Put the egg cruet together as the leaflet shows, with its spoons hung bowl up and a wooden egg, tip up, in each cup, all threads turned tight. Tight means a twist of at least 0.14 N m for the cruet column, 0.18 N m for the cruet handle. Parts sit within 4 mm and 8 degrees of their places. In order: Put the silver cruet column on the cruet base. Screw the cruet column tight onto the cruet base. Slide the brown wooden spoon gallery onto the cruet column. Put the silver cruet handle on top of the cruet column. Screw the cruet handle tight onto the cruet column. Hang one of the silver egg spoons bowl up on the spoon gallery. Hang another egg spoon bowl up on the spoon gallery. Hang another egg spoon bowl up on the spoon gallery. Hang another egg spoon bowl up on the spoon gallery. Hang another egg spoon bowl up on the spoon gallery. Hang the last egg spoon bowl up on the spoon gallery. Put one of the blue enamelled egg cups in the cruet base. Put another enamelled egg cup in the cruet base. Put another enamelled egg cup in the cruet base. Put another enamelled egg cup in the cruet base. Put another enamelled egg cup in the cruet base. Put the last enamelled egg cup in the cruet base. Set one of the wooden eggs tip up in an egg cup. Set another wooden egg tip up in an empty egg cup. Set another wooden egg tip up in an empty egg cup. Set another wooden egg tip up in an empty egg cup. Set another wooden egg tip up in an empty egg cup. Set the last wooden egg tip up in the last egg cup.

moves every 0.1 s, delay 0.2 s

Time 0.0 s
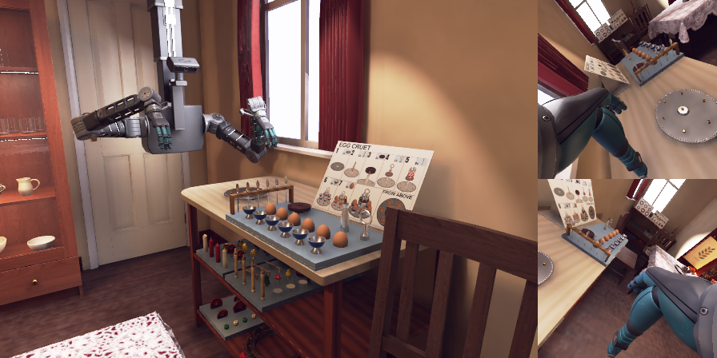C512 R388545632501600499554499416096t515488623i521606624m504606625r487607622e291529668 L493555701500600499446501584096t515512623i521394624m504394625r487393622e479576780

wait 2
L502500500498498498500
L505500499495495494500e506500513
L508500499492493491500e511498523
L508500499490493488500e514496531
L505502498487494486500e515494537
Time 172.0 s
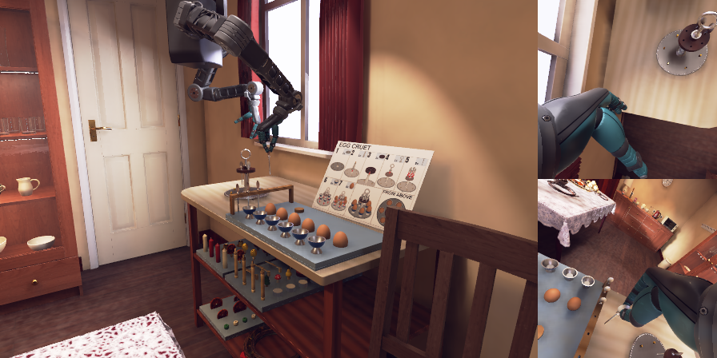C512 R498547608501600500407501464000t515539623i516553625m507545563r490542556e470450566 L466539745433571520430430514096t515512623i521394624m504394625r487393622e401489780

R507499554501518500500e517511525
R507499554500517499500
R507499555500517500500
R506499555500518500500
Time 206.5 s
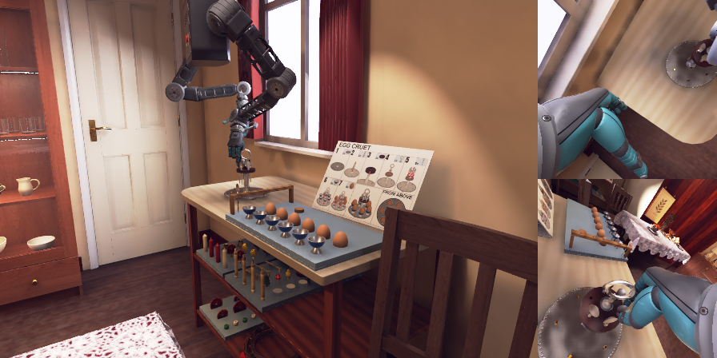C512 R463571668500600500485500401004t515533625i515561626m507543573r490540565e511485631 L451539740431571491430430484096t515512623i521394624m504394625r487393622e378488746

hold
R494499501t500503499i500497499
R489499501t500507498i501493498m500500498r500500499
R486499497500500501500t500503499i500497499m500501500r500500501
R488500492t501505499i501495499m500500498r500501499
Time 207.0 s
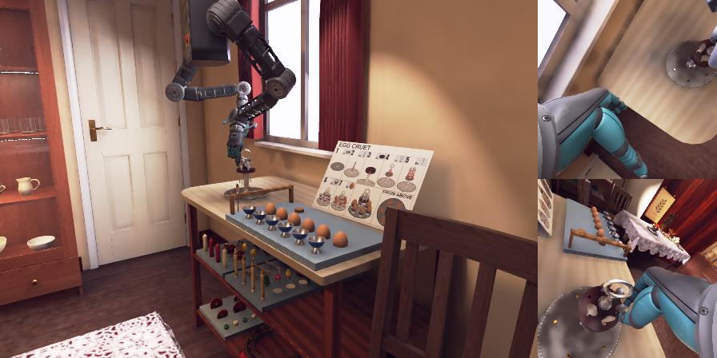C512 R462570668501600500485500401003t515534624i516560625m507543574r490540566e511485631 L451539740431571491430430485096t515512623i521394624m504394625r487393622e378488746

R493500488500501500500t501508497i501493497m500500497r500500497
R499500487t501509497i502492497r500500497
R506500491500501500500t499495502i499506502m500500502r500500502
R509500498m500500502
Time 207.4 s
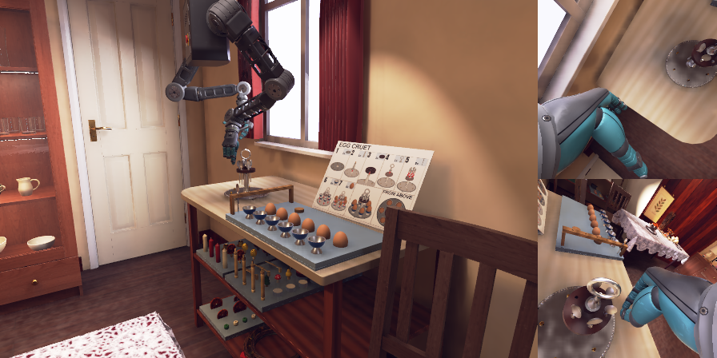C512 R457570665500600500484500401000t516541622i517552623m507543571r490540563e510486630 L451539740431571491430430484096t515512623i521394624m504394625r487393622e378488746

R509500505m500500502
R506500510m500500501
R504500512
R503500512
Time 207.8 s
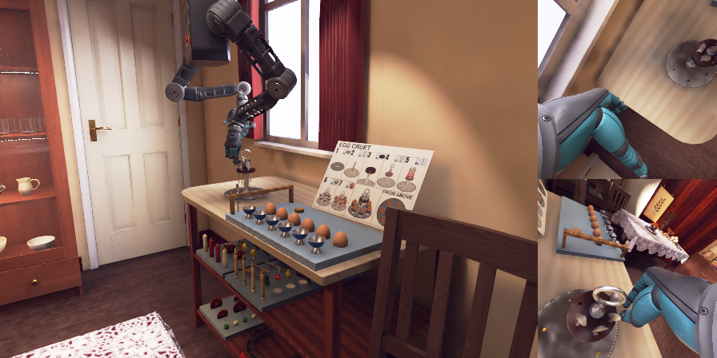C512 R461570664500600500484500401000t515536624i516558625m507543573r490540566e511485628 L451539740431571491430430484096t515512623i521394624m504394625r487393622e378488746

R504500507
R505500503
hold
hold
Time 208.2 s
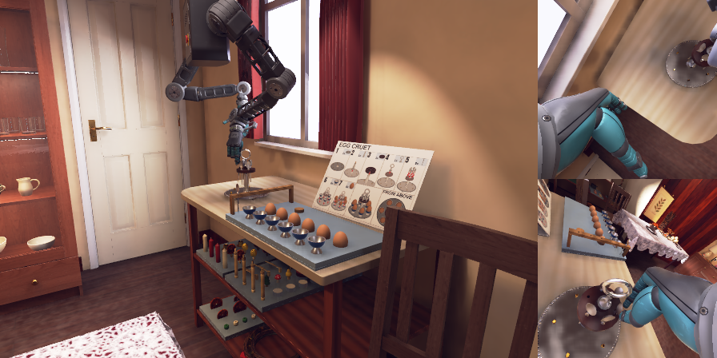C512 R462570668500600500484500401000t515536624i516558625m507543574r490540566e511485631 L451539740431571491430430484096t515512623i521394624m504394625r487393622e378488746

R497500501
R494500501
hold
R498500500
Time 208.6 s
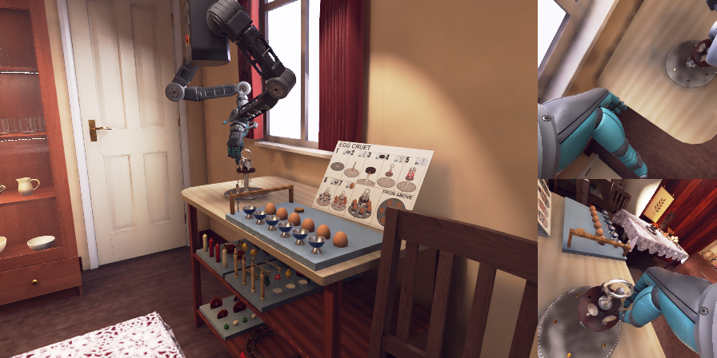C512 R462570668500600500484500401000t515536624i516558625m507543574r490540566e511485631 L451539740431571491430430484096t515512623i521394624m504394625r487393622e378488746

hold
hold
hold
R500494500t500495500i499505500
R499486499500501500500
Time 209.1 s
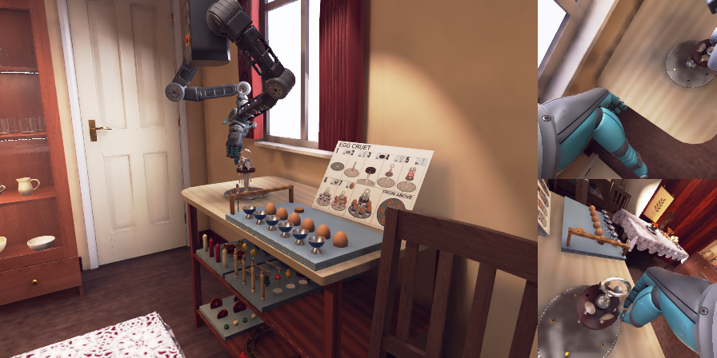C512 R461570669500600500484500401000t515536624i516558625m507543574r490540566e510485631 L451539740431571491430430484096t515512623i521394624m504394625r487393622e378488746

R498476497500503500500
R496470492500505500500
R490476481500508500500
R484487469499510500500
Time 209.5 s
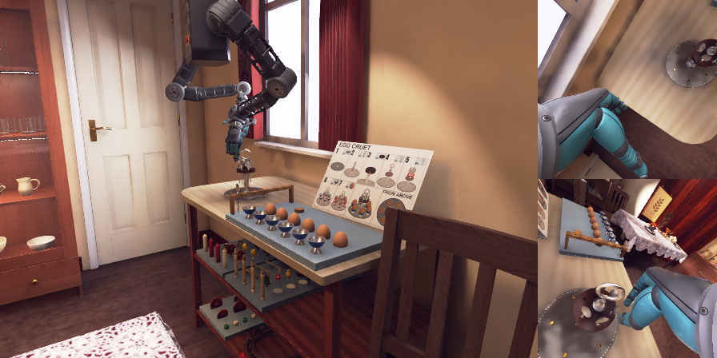C512 R461565668500600500482500402007t515531624i515563625m507543574r490540566e512484630 L451539740431571491430430484096t515512623i521394624m504394625r487393622e378488746

R483498456499512500500
R489503448500513500500
R500505444500514500500
R508505444500515501500
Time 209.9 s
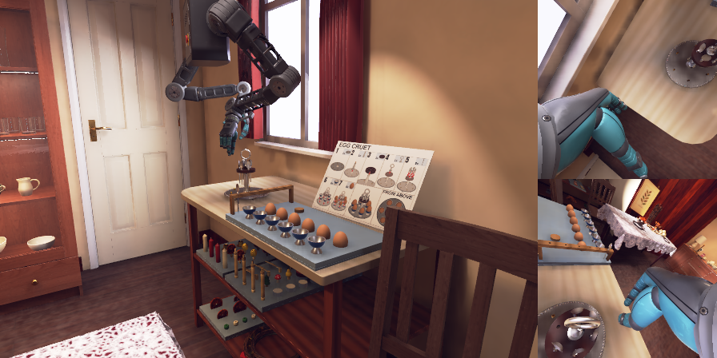C512 R455558656500600500469500405007t515531624i515563625m507543574r490540566e515484619 L451539740431571491430430484096t515512623i521394624m504394625r487393622e378488745

R513505445499515501500
R515505445499515500500
R515505445500514500500
R515505445500514500500e485470432
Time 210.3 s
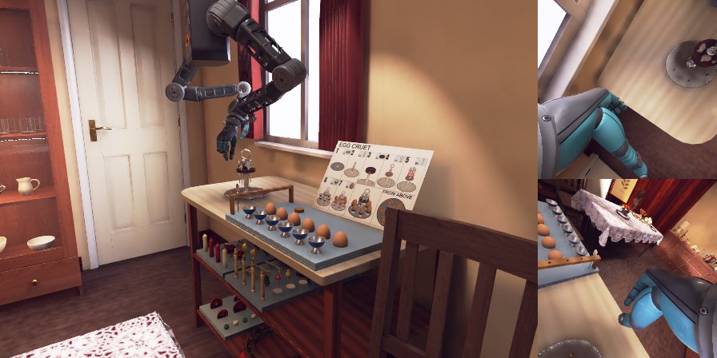C512 R457560633500600500450500414008t515531624i515563625m507543574r490540566e517478594 L451539740431571491430430485096t515512623i521394624m504394625r487393622e378488745

R515505445500514500500e477468434
R514506445500514500500e472466439
R516506445500514500500e471464447
R515506445499514500500
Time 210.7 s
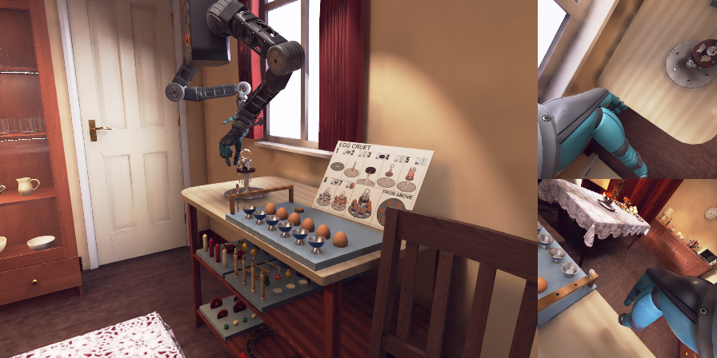C512 R462563610500600500433500426008t515531624i515563625m507543574r490540566e511466567 L451539740431571491430430485096t515512623i521394624m504394625r487393622e378488745

R513510452500513500500
R512515462500511500500
R507517475500507500500
R503514487500504500500
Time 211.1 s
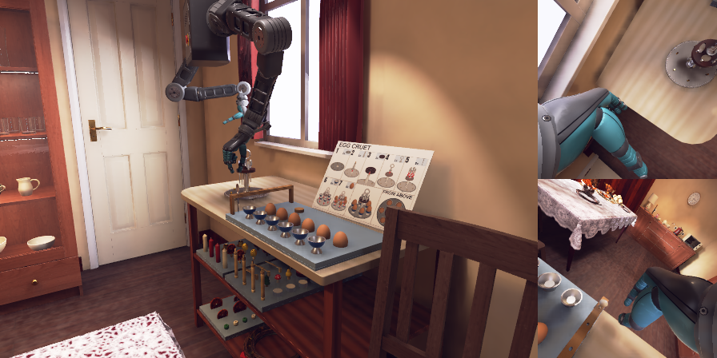C512 R468566588500600500419500441008t515531624i515563625m507543574r490540566e500452549 L451539739431571491430430485096t515512623i521394624m504394625r487393622e378488745

R501508496
hold
hold
hold
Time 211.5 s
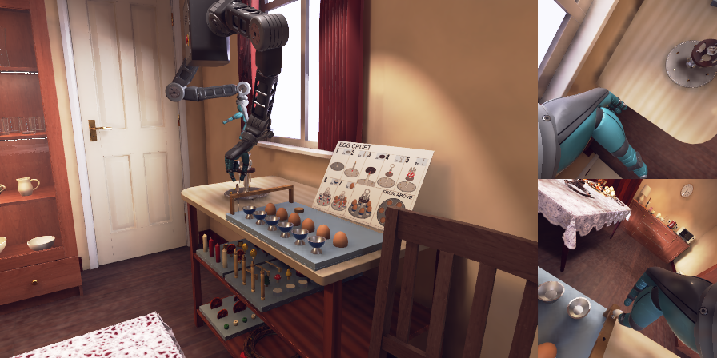C512 R470571581500600501415500447008t515531624i515563625m507543574r490540566e499451548 L451539740431571491430430484096t515512623i521394624m504394625r487393622e378489746

R500503500
R500507500
R499512500
R499515500t500506500i500495500
R500513500
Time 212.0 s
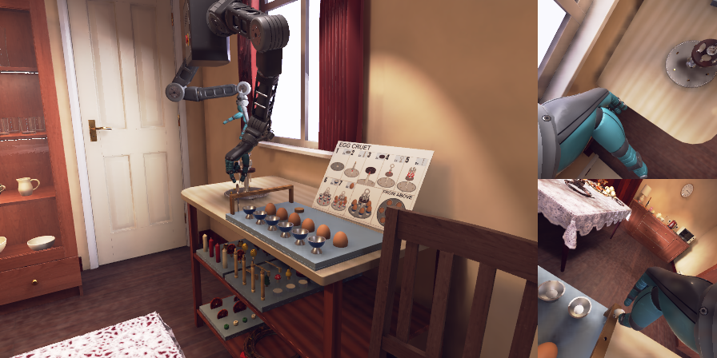C512 R470573581500600500415500447008t515531624i515563625m507543574r490540566e499452548 L451539740431571491430430484096t515512623i521394624m504394625r487393622e378489746

R501509500i500495500
R500504500t500505500i501494500
Rt500505500i501495500
Rt500505500i501494500
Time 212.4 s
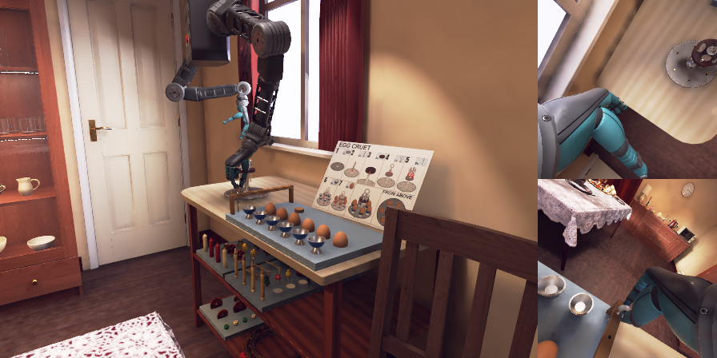C512 R470577581500600500415500447001t515536625i516559626m507543574r490540566e500455551 L451539740431571491430430484096t515512623i521394624m504394625r487393622e378489746

Rt500502499i500497499
Rt501506497i501492497m500500499r500500499
Rt501512495i502488495m500500497r500500497
Rt502514495i503487495
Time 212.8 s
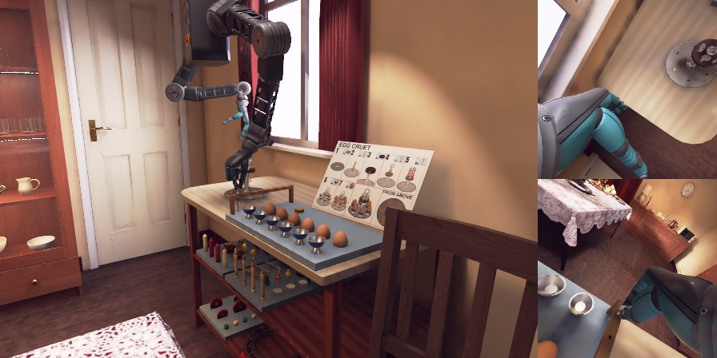C512 R470578581500600500415500447000t515539625i516555626m507543574r490540566e500456551 L451539740431571491430430485096t515512623i521394624m504394625r487393622e378489746

Ri502488495m500500497r500500497
R500499500m500500497r500500497
R500494500m500500497
R501486500m500500497r500500497
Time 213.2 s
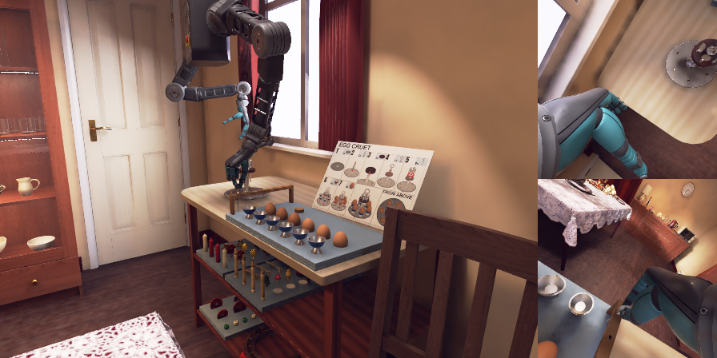C512 R470578581500600500415500447000t515540624i517554626m507543571r490540563e500456551 L451539740431571491430430484096t515512623i521394624m504394625r487393622e378489746

R501473500
R501461500m500500497r500501497
R501454500499503499500
R501453502499507500500m500500497r500501498
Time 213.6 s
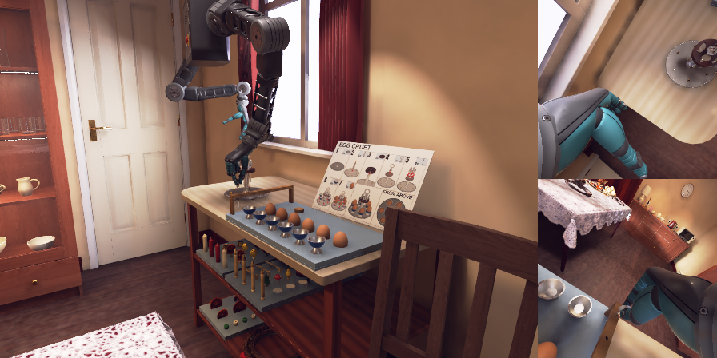C512 R470574581500600500415500447000t515540624i516554625m507544567r490541560e499451548 L451539740431571491430430484096t515512623i521394624m504394625r487393622e378489746

R503460506500512500500
R506469510500516500500
R511480517500519500500m500501499r500501499
R515488523500519500500
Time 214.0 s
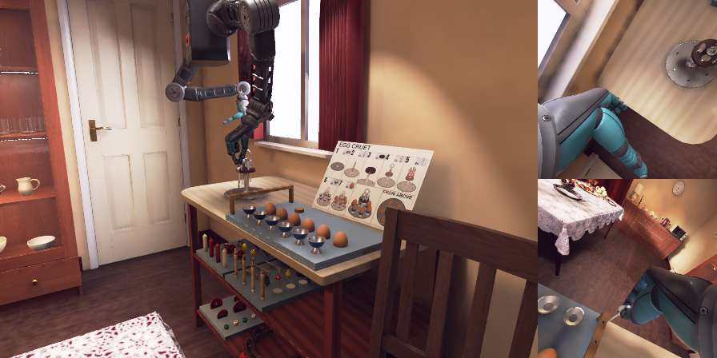C512 R470555581500600500412500452000t515540624i516554625m507544564r490542557e491438540 L451539740431571491430430485096t515512623i521394624m504394625r487393622e378489745

R517495526500519500500
R517498527500519500500
R517499527500519500500
R517499527500519500500
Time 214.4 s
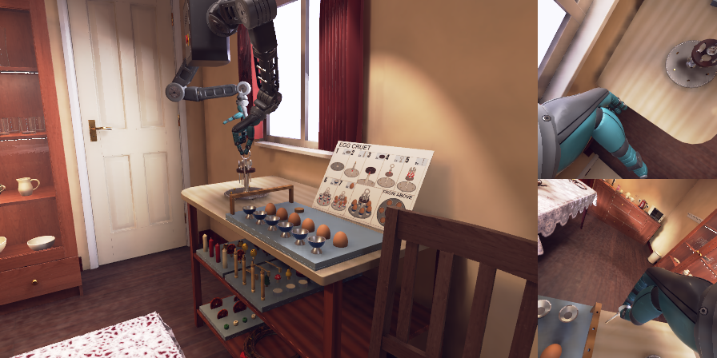C512 R476548590500600500402500480000t515540624i516554625m507545563r490543556e490435539 L451539740431571491430430484096t515512623i521394624m504394625r487393622e378489745

R517499527500519500500
R517500527500519500500
R517499527501519500500
R517499527501519500500
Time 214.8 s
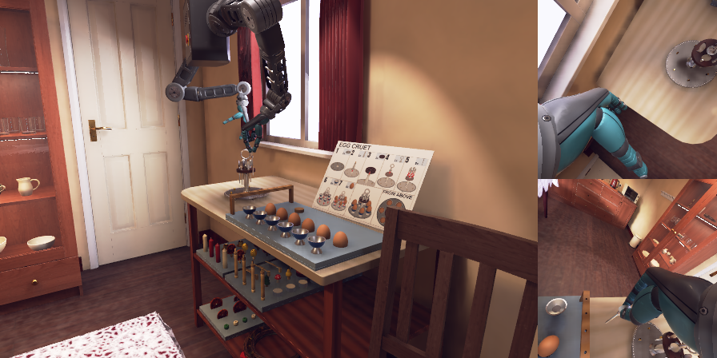C512 R483547601500600499400500508000t515540624i516554625m507545563r490543556e494438541 L451539740431571491430430484096t515512623i521394624m504394625r487393622e378489746

R517499527500519500500e510503506
R517500527500519500500e511503507
R518499527500519499500
R517499526500519500500
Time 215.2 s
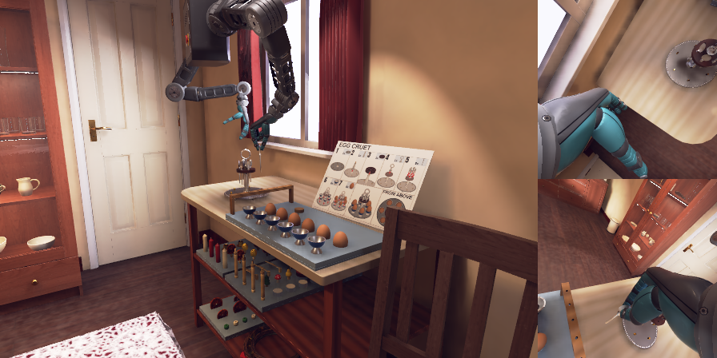C512 R491547613500600500406500535000t515540624i516554625m507545563r490543556e498440544 L451539740431571491430430484096t515512623i521394624m504394625r487393622e378488746

R516499527501519500500
R517500527501519500500
R516499527500519499500
R516499527500519499500
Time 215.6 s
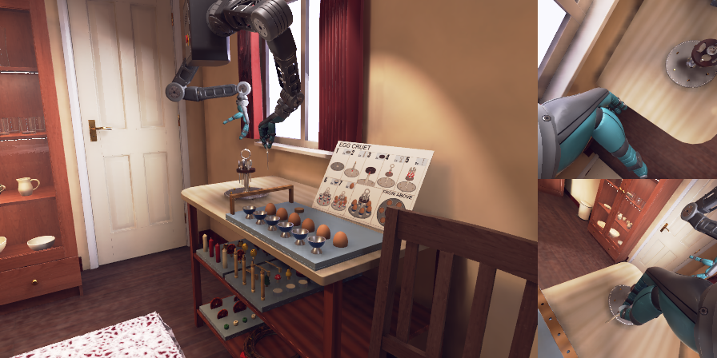C512 R498546624500600500419500559000t515540624i516554625m507545563r490543556e502442546 L451539740431571491430430484096t515512623i521394624m504394625r487393622e378488746

R514499528500519500500
R512499529500519500500
R507498531501519500500
R501498531501519500500
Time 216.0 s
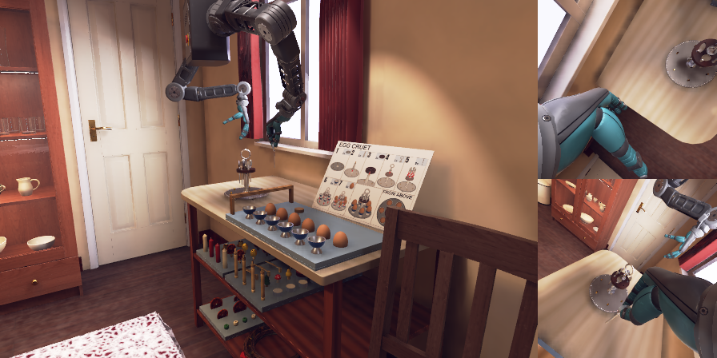C512 R505546635500600499439500579000t515540624i516554625m507545563r490543556e505444549 L451539740431571491430430484096t515512623i521394624m504394625r487393622e378488746

R494499531500519499500
R489499530500519499500
R484499528500519500500
R482499527500519500500
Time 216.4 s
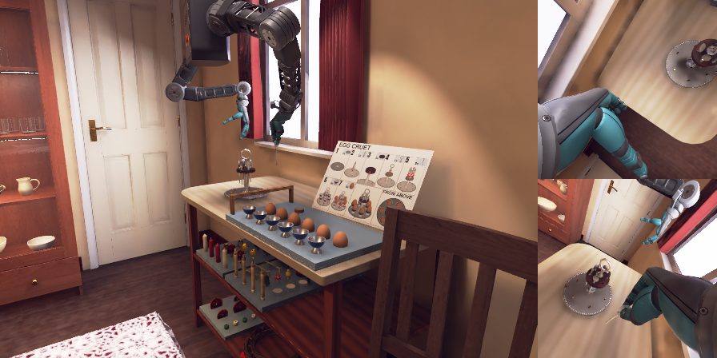C512 R507545648500600499462501593000t515540624i516554625m507545563r490543556e508448553 L451539740431571491430430484096t515512623i521394624m504394625r487393622e378488746

R481499526500519500500
R481501526501520500500
R484507523501520500500e485531509
R485512520500518500500
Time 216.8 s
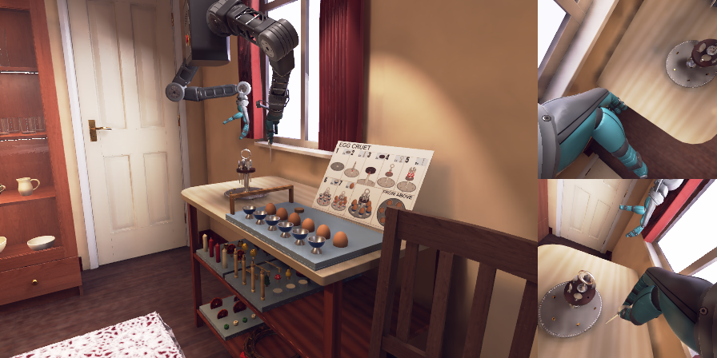C512 R500545659500600499488501599000t515540624i516554625m507545563r490543556e506457555 L451539740431571491430430484096t515512623i521394624m504394625r487393622e378488746

R491514514500512499500
R494513507500507499500
R498508502
hold
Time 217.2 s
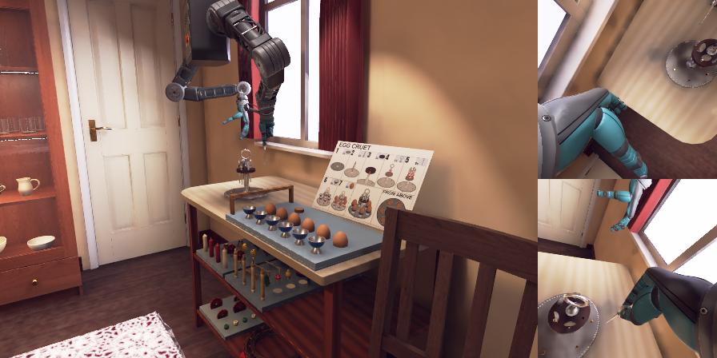C512 R494549668499600500513500599000t515540624i516554625m507545563r490543556e500469559 L451539740430571491430430484096t515512623i521394624m504394625r487393622e378488746

hold
hold
R495500499
R488500498
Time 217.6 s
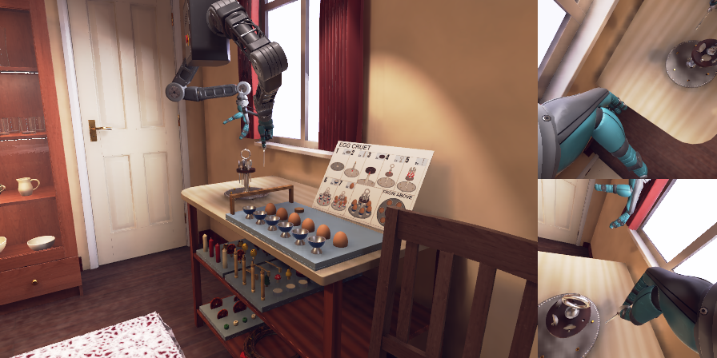C512 R493551668500600500515500599000t515540624i516554625m507545563r490543556e499471560 L451539740431571491430430484096t515512623i521394624m504394625r487393622e378488746

R481500497
R478500497
R479500497
R481499498
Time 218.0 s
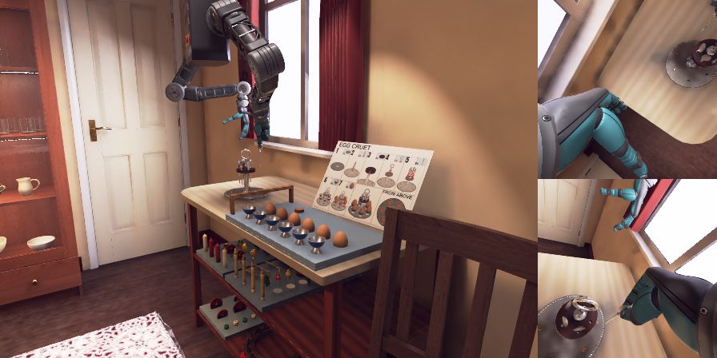C512 R488551668500600500515500599000t515540624i516554625m507545563r490543556e496472559 L451539740431571491430430485096t515512623i521394624m504394625r487393622e378488746

R486500499t503512496
R492502499
R497503499
R499504499
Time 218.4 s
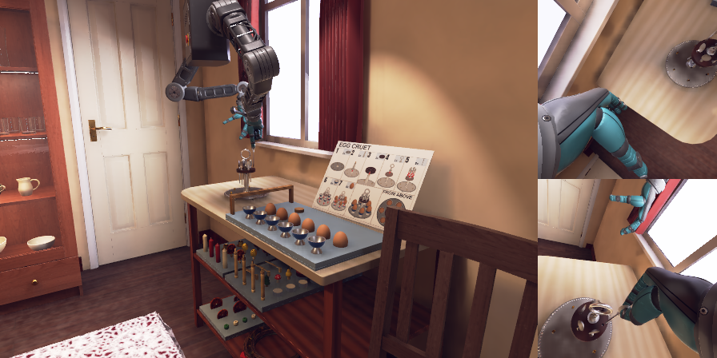C512 R481551667500600500515500599000t515540624i516554625m507545563r490543556e492474558 L451539740431571491430430485096t515512623i521394624m504394625r487393622e378488746

R500505500
R500506500
R500504500
hold
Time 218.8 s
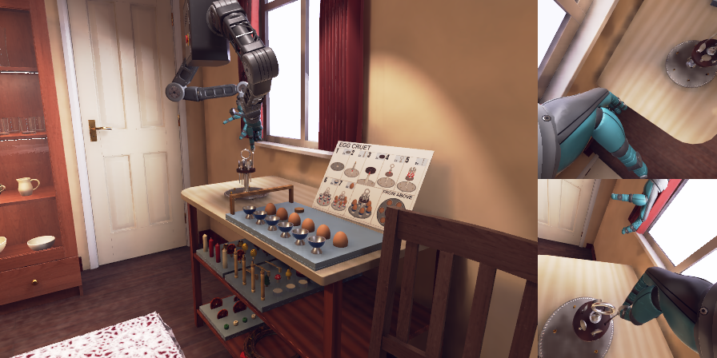C512 R480553667500600500515500599000t515540624i516554625m507545563r490543556e492474559 L451539740431571491430430484096t515512623i521394624m504394625r487393622e378488746

hold
R500499499
R502495499
R509495500
R517496502
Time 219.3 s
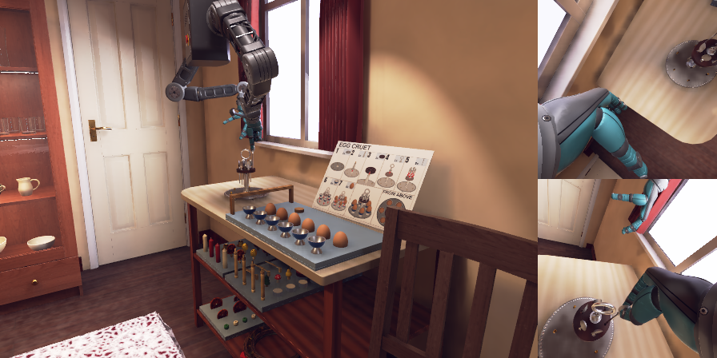C512 R480553667500600500515500599000t515539624i516554625m507545563r490543556e492474559 L451539740431571491430430484096t515512623i521394624m504394625r487393622e378488746

R526499503
R530500503
R526500503
R517499502
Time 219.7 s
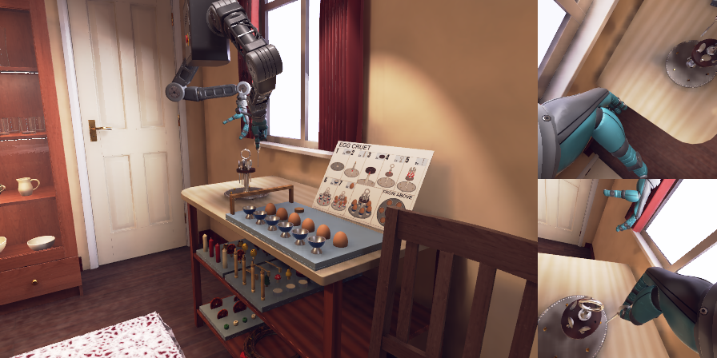C512 R487552667500600500515500599000t515539624i516554625m507545563r490543556e495473559 L451539740431571491430430484096t515512623i521394624m504394625r487393622e378488746

R508499501
R503500500
hold
hold
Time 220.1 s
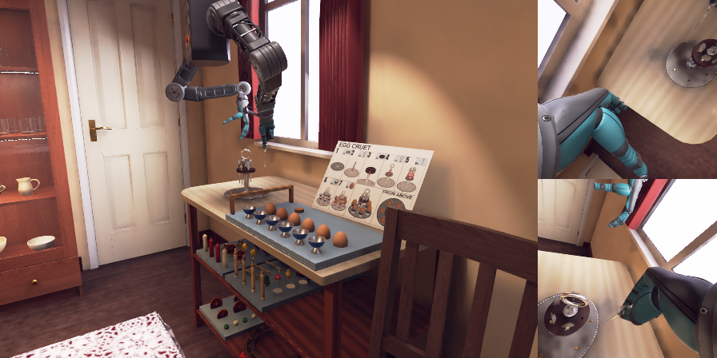C512 R495552668500600500515500599000t515539624i516554625m507545563r490543556e498471560 L451539740431571491430430484096t515512623i521394624m504394625r487393622e378488746

R493500500e500500500
R486500499
R480499498
R476500498
R476500498
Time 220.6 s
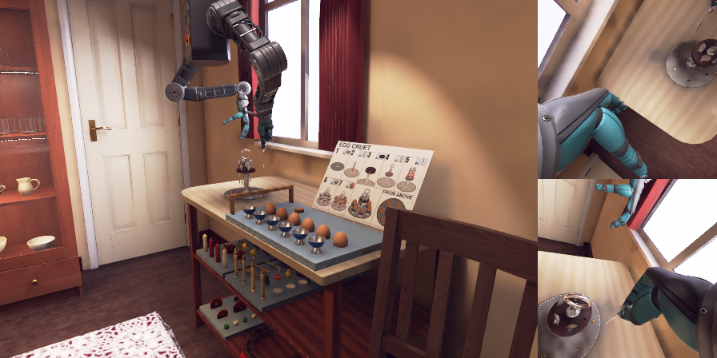C512 R492552668500600500515500599000t515539624i516554625m507545563r490543556e498471560 L451539740431571491430430484096t515512623i521394624m504394625r487393622e378488746

R479501499
R486501499
R492502499
R497502499
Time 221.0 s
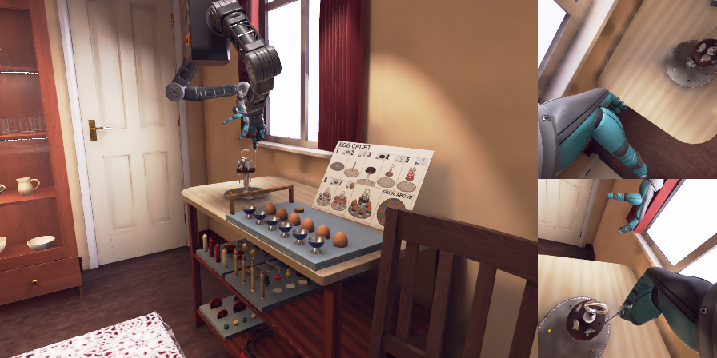C512 R484552667500600500515500599000t515539624i516554625m507545563r490543556e493473559 L451539740431571491430430484096t515512623i521394624m504394625r487393622e378488746

R499504499
R500506500
R500506500
R500505500
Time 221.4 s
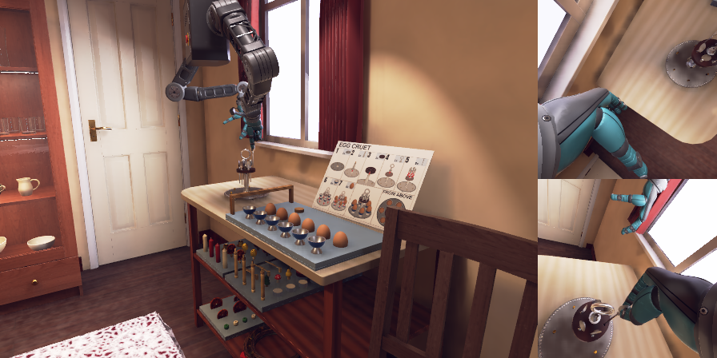C512 R481553667500600500515500599000t515539624i516554625m507545563r490543556e492474559 L451539740431571491430430484096t515512623i521394624m504394625r487393622e378488746

hold
hold
hold
R500499498
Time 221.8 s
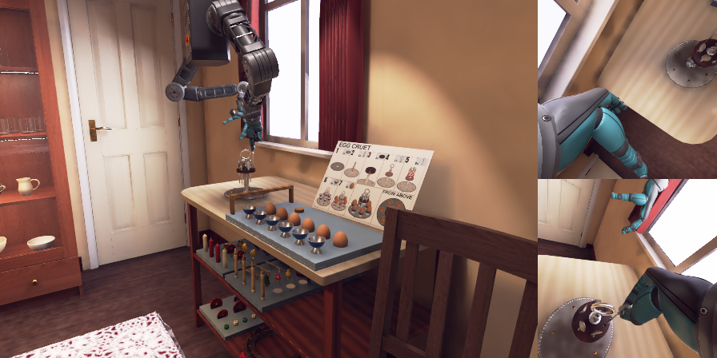C512 R481554668500600500515500599000t515539624i516553625m507545563r490543556e492475559 L451539740431571491430430484096t515512623i521394624m504394625r487393622e378488746

R501496498
R507495500
R516496502
R526498502
R531500502
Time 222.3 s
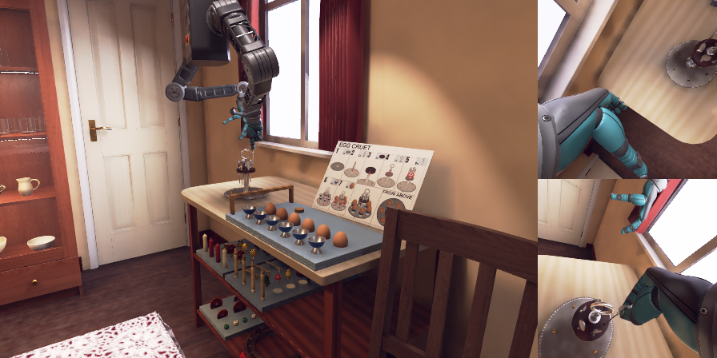C512 R482553667500600500515500599000t515539624i516553625m507545563r490543556e492474559 L451539740431571491430430485096t515512623i521394624m504394625r487393622e378488746

R526500503
R517500502
R508499501
hold
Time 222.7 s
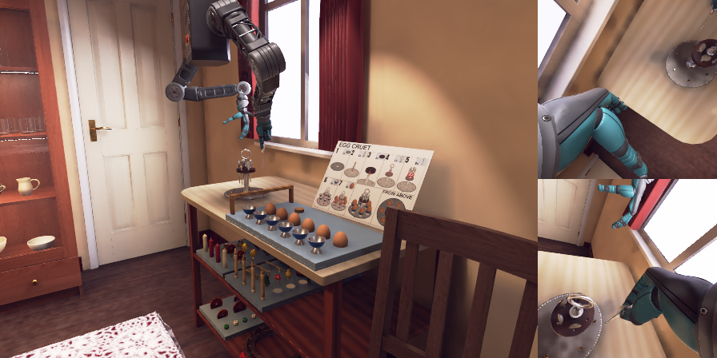C512 R493552668500600500515500599000t515539624i516553625m507545563r490543556e497471560 L451539740431571491430430484096t515512623i521394624m504394625r487393622e378488745

hold
hold
R494500500
R487500499t502514495i502489496
R479500499e494504498
